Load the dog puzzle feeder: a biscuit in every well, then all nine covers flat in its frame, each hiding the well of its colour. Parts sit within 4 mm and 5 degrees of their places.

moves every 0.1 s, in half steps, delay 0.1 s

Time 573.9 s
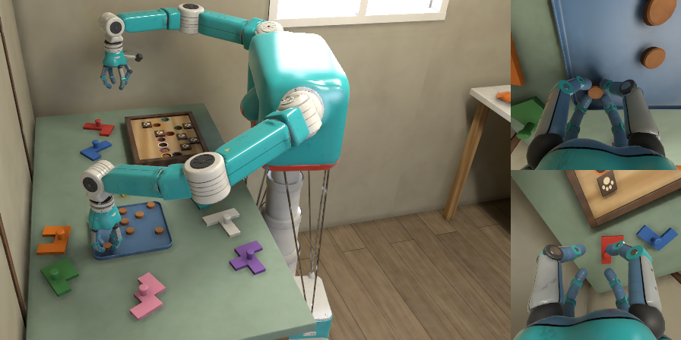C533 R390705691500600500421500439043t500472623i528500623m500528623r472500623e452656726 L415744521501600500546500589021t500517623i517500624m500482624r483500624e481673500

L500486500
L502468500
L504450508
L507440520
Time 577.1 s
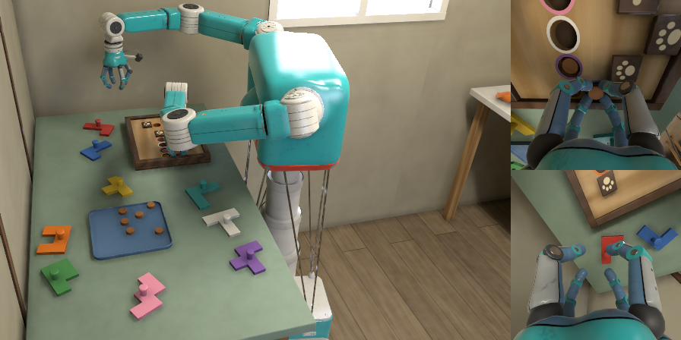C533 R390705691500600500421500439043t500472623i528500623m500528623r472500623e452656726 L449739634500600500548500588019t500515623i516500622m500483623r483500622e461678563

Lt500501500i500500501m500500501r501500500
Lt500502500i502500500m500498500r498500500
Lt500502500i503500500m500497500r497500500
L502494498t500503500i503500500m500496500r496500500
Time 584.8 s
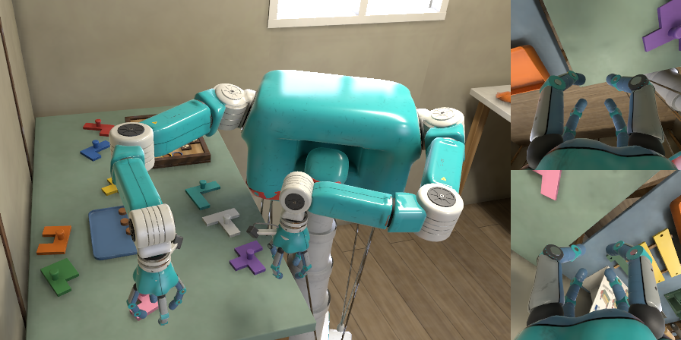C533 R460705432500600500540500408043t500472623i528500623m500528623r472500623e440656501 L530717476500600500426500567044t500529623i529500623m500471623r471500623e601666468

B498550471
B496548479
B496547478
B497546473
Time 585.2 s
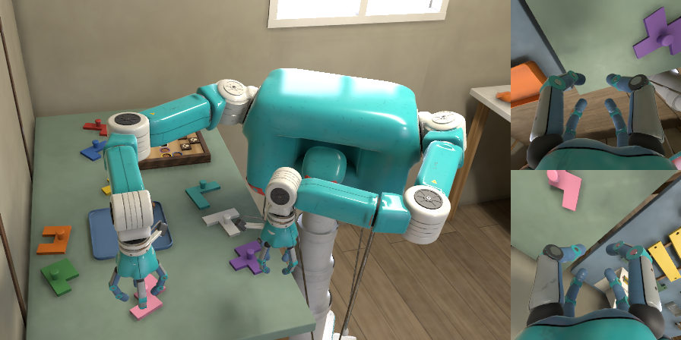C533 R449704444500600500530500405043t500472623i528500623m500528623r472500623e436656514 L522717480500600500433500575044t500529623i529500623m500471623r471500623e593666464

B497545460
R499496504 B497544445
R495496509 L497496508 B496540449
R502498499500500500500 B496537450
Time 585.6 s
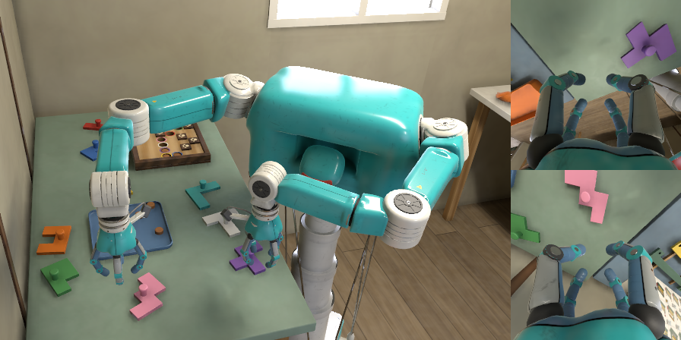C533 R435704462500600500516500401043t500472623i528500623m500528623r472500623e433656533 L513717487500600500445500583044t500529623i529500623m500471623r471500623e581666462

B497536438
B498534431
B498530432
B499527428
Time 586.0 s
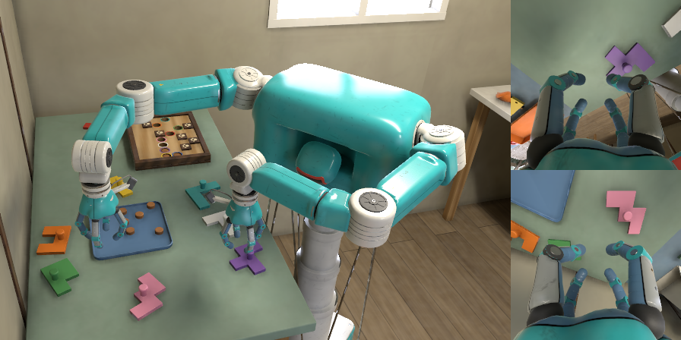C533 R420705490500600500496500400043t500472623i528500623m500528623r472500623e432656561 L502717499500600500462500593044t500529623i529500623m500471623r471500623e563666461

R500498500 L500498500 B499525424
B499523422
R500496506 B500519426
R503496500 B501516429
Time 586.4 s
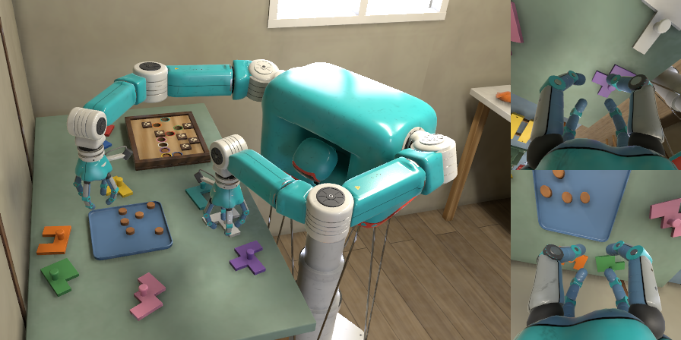C533 R410705526500600500473500404043t500472623i528500623m500528623r472500623e438656592 L492717516500600500485500599044t500529623i529500623m500471623r471500623e543666465

B502514426
B502512428
B503509435
B503507443
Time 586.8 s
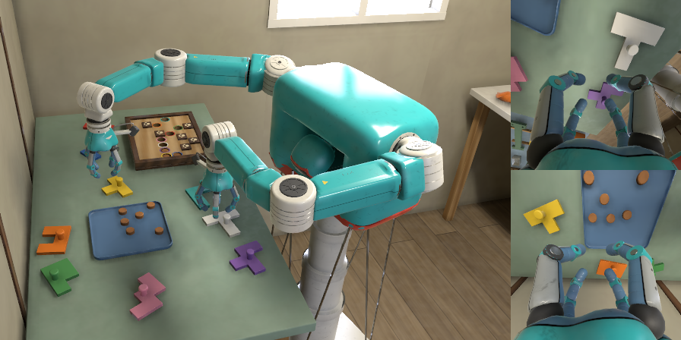C533 R408705559500600500454500411043t500472623i528500623m500528623r472500623e449656617 L486717532500600500506500600044t500529623i529500623m500471623r471500623e525666471

B503505447
B503503453
B503501463
R501498498 B503500473
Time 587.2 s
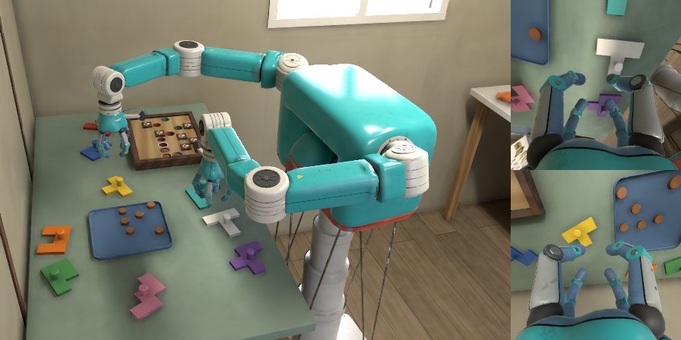C533 R411705582500600500441500419043t500472623i528500623m500528623r472500623e460656634 L483717544500600500521500598044t500529623i529500623m500471623r471500623e513666478

B502499481
hold
R504494499 L504496501
hold
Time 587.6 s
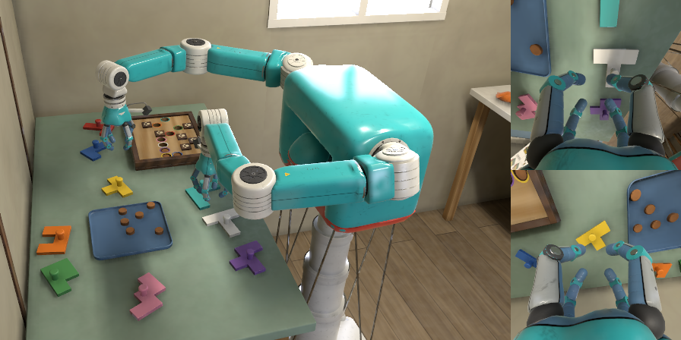C533 R411705590500600500436500423043t500472623i528500623m500528623r472500623e464656639 L482717548500600500526500597044t500529623i529500623m500471623r471500623e508666481

hold
hold
hold
hold
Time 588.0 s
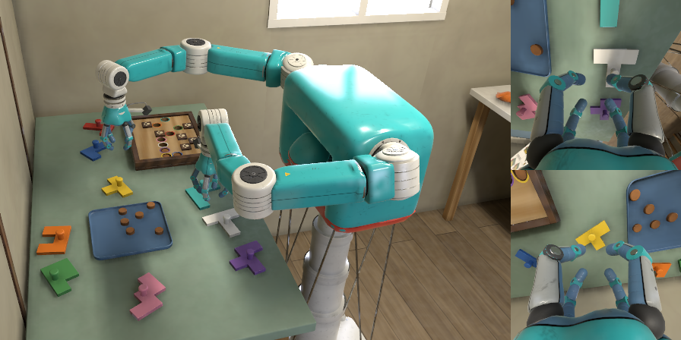C533 R411705590500600500436500423043t500472623i528500623m500528623r472500623e464656639 L482717548500600500526500597044t500529623i529500623m500471623r471500623e508666480

hold
B500500500
E486495
E459486
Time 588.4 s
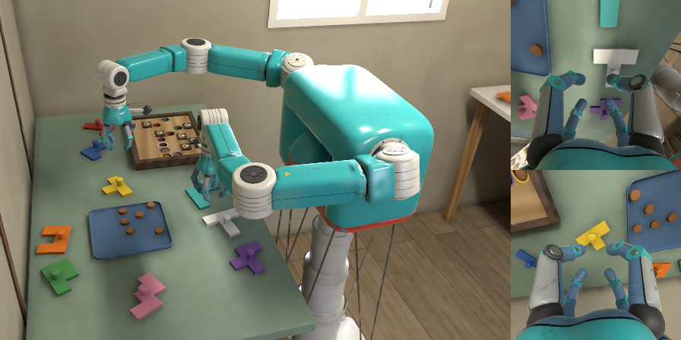C533 R411705590500600500436500423043t500472623i528500623m500528623r472500623e464656639 L482717548500600500526500597044t500529623i529500623m500471623r471500623e508666480

E429476
E412471
E415472
E440480
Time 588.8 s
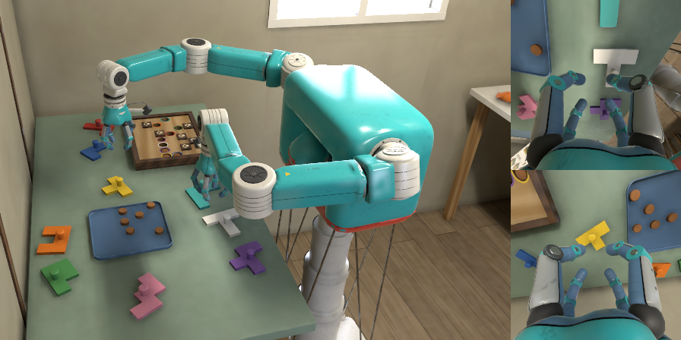C533 R411705590500600500436500423043t500472623i528500623m500528623r472500623e464656639 L482717548500600500526500597044t500529623i529500623m500471623r471500623e508666480

hold
hold
hold
hold
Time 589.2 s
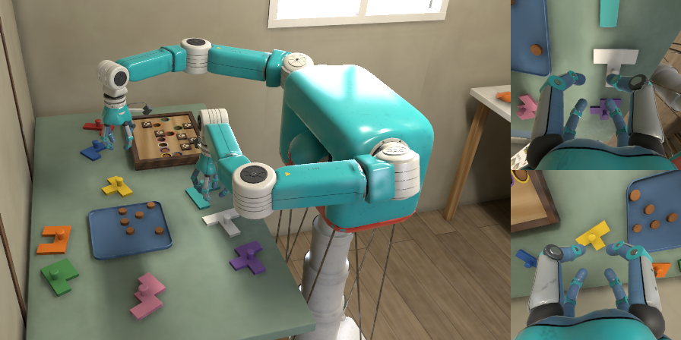C533 R411705590500600500436500423043t500472623i528500623m500528623r472500623e464656639 L482717548500600500526500597044t500529623i529500623m500471623r471500623e508666480

hold
hold
L499496482500496500500
R504498497 L495492458500492500500
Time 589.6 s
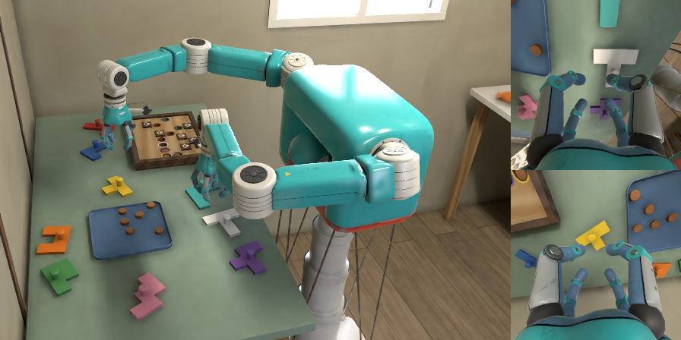C533 R411705590500600500436500423043t500472623i528500623m500528623r472500623e464656639 L482717548500600500526500597044t500529623i529500623m500471623r471500623e508666480

R511508484 L489488427500482500500
R521522468 L485486405500472500500
R533542445 L483486389502466500500
R544558425 L480484384500464500500
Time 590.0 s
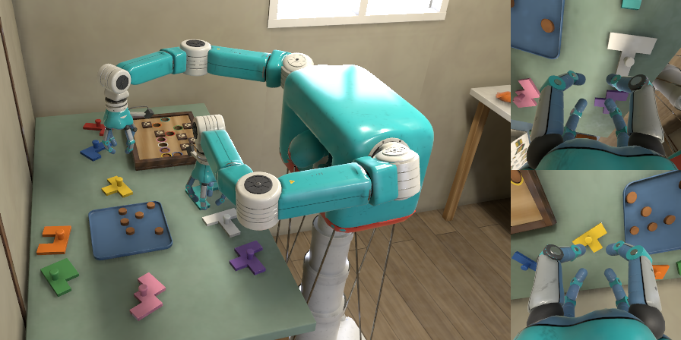C533 R413707586500600500436500423043t500472623i528500623m500528623r472500623e464657637 L480715533500600500514500599044t500529623i529500623m500471623r471500623e510666468

R552568414 L479484382500462500500
R555572409 L482484383500462500500
R554574413 L482484383500464500500
R545570423e503536447 L481484381500464500500
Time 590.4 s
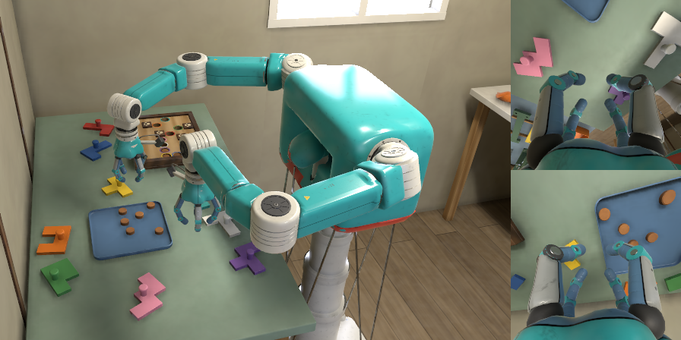C533 R423722568500600500436500423043t500472623i528500623m500528623r472500623e463665628 L475712508500600500486500599044t500529623i529500623m500471623r471500623e518664450

R532560450 L481484381498462500500
R518544475 L481484381498462500500
R507522493 L482484383500464500500
R502504498 L480484384500464500500
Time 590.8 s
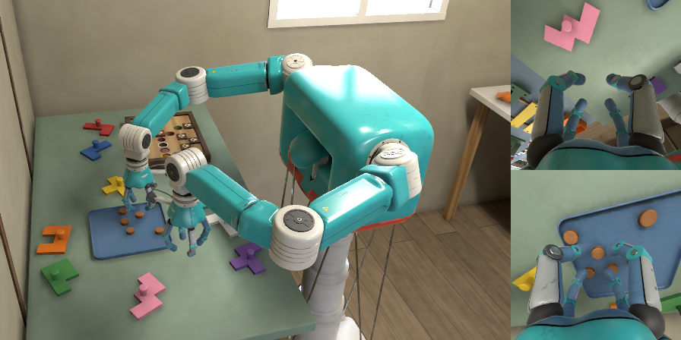C533 R430735557500600501436501423043t500472623i528500623m500528623r472500623e463672619 L470710482500600500459500591044t500529623i529500623m500471623r471500623e527662438

R502498500 L479484382498462500500
L481484381498464500500
L482484387500466500500
L484484397500468502500
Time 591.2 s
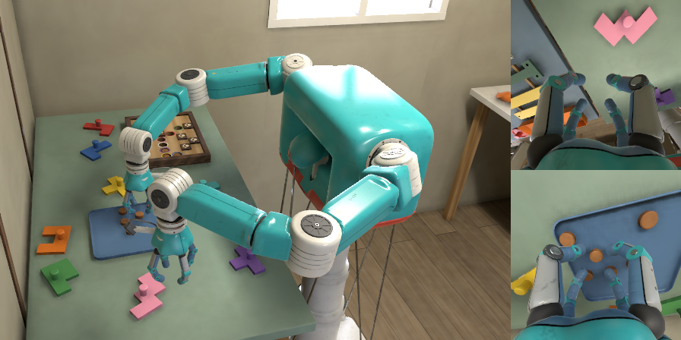C533 R430737556500600500436500423043t500472623i528500623m500528623r472500623e463673619 L466707457500600500436500577044t500529623i529500623m500471623r471500623e533660432

L488486421498478502500
L493490446498488500500
L497494474
hold
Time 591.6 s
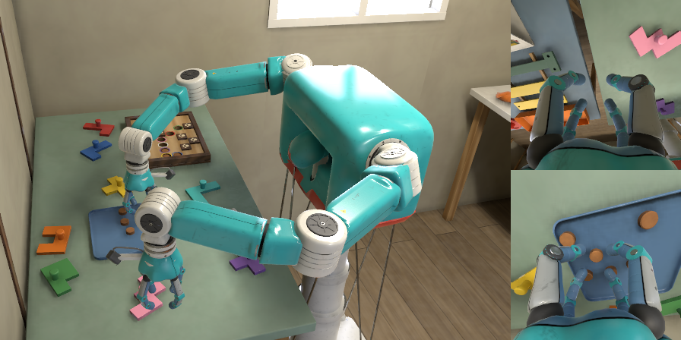C533 R430737556500600500436500423043t500472623i528500623m500528623r472500623e463673619 L463705439500600501424500564044t500529623i529500623m500471623r471500623e534658431

hold
hold
hold
R498500500t500503500i496500500m500496500r504500500
R494504499i495500499m500495499r505500499
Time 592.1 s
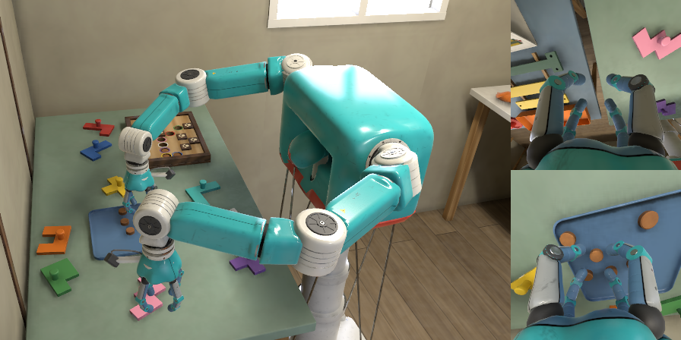C533 R430737556500600500436500423043t500472623i528500623m500528623r472500623e463673619 L463705438500600500423500564044t500529623i529500623m500471623r471500623e534658431

R493512497t500511497i483500494m500483494r517500494
R496520499t500502500i497500499m500496499r504500499
R500524500t500509497i487500495m500487495r513500495
R500524500t500496502i507500503m500507503r493500503
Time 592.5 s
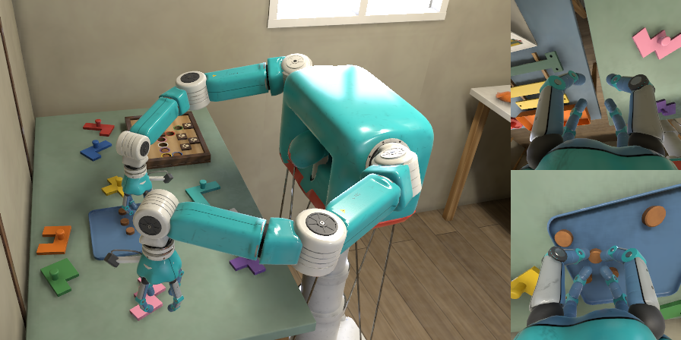C533 R429740556500600500436500423026t500479622i518500620m500518620r482500620e464675617 L463705438500600500423500564044t500529623i529500623m500471623r471500623e534658431

R502518500
R502512500i510500504m500510504r490500504
hold
R502504502i502500501
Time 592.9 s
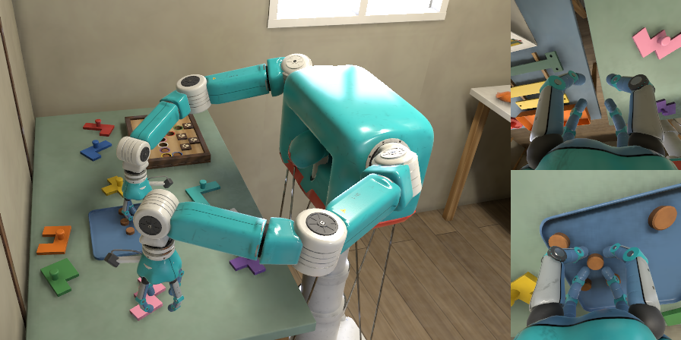C533 R428744556500600500436500423033t500476623i523500623m500522622r478500622e464677616 L463705438500600500423500564044t500529623i529500623m500471623r471500623e534658431

Ri502500501r497500501 L500498500
Rm500503501r496500501
Rt500498501i503500501m500504501
R502498502
R502492502m500504501r496500501
Rr497500501
Ri501500500m500501501r500500501
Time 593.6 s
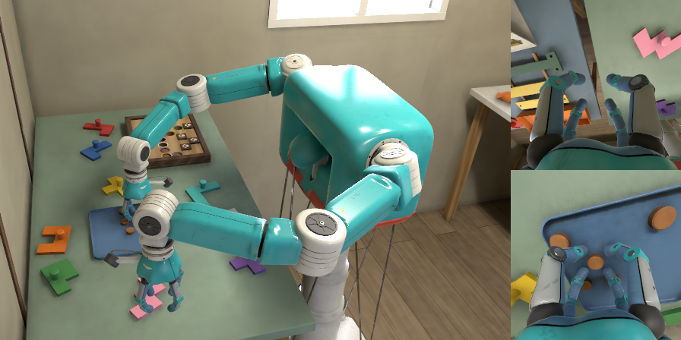C533 R428743556500600500436500423038t500475624i526500623m500526623r474500623e464677617 L462705438500600500423500564044t500529623i529500623m500471623r471500623e534658431

Rt500501500i499500500m500499500r501500500
hold
Rt500506499i495500499m500494499r506500499
Rt500506500i489500500m500488500r512500500
Rt500506500i494500500m500492500r506500500
Rt500505500i495500500m500494500r506500500
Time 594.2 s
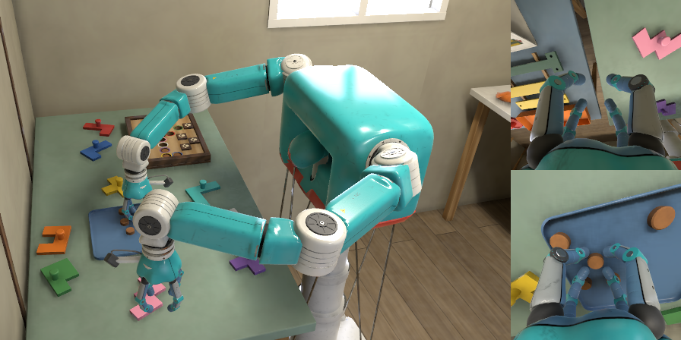C533 R429743556500600500436500423029t500479623i521500623m500522623r478500624e464677617 L463705438500600500423500564044t500529623i529500623m500471623r471500623e534658431

Rt500502499i497500499m500497499r503500499
Rt500506497i490500496m500490495r510500495
Rt500510494i483500491m500483491r517500491
Rt500513493i480500489m500480489r520500489
